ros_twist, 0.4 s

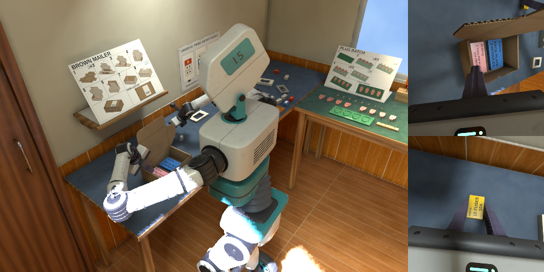R 678 -270 25, 61 -1 -79, -2 -100 0, 39. L 455 127 109, 8 -53 -84, -2 -85 53, 0. Base. Camera -486 932 1167, 49 -65 -58, -81 -58 -4

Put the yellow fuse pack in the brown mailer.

right_twist: {linear: {x: -0.031, y: 0.000, z: 0.121}, angular: {x: 0.00, y: 0.00, z: 0.00}}
right_gripper: {position: 0.033}
left_twist: {linear: {x: 0.000, y: 0.000, z: 0.000}, angular: {x: 0.00, y: 0.00, z: 0.00}}
left_gripper: {position: 0.000}
cmd_vel: {linear: {x: 0.000, y: 0.000}, angular: {z: 0.000}}
